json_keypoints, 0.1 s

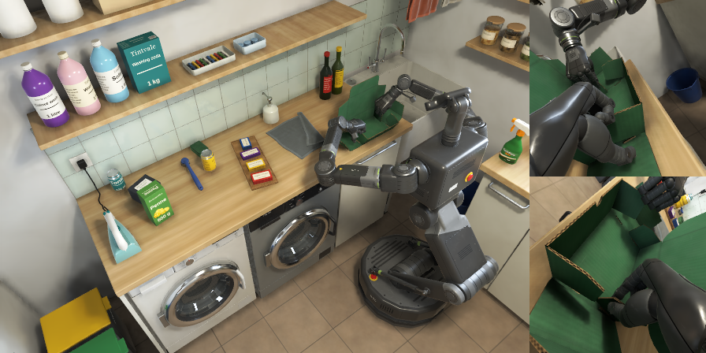R 547 -217 48, 28 -8 -96, 4 100 -8, 0, tips 16 39 124, 17 51 125, 6 45 63, -10 43 56, -22 41 51. L 478 3 56, 2 -32 -95, 2 95 -32, 20, tips 15 -7 125, 21 -42 64, 5 -40 63, -10 -37 59, -22 -38 55. Base. Camera -590 1220 1401, 61 -35 -72, -56 -82 -8
{"right": {"points": [513.2, -207.1, 162.2, 546.9, -227.1, 48.4, 547.8, -207.2, 46.9], "thumb": [15.7, 39.1, 123.6], "index": [16.8, 50.6, 125.2], "middle": [6.4, 45.4, 62.6], "ring": [-10.0, 43.1, 55.6], "little": [-21.9, 41.3, 50.7]}, "left": {"points": [476.1, 40.7, 169.9, 478.7, 21.5, 49.8, 477.8, -16.1, 62.4], "thumb": [14.9, -6.6, 124.6], "index": [20.9, -42.3, 64.0], "middle": [5.0, -40.2, 63.0], "ring": [-10.1, -36.8, 59.3], "little": [-22.1, -37.8, 54.9]}, "base": [0.0, 0.0, 0.000]}

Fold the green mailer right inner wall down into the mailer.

{"right": {"points": [516.0, -207.6, 156.9, 548.7, -227.9, 42.8, 549.5, -208.0, 41.2], "thumb": [14.0, 71.2, 107.4], "index": [23.8, 15.6, 103.1], "middle": [6.5, 45.4, 62.6], "ring": [-10.1, 43.3, 55.4], "little": [-21.5, 41.3, 50.6]}, "left": {"points": [486.3, 39.4, 165.1, 488.4, 20.4, 45.0, 487.5, -16.9, 57.3], "index": [20.9, -42.3, 63.9], "middle": [5.0, -39.2, 64.5], "ring": [-10.2, -37.0, 59.8], "little": [-21.8, -37.9, 54.8]}}
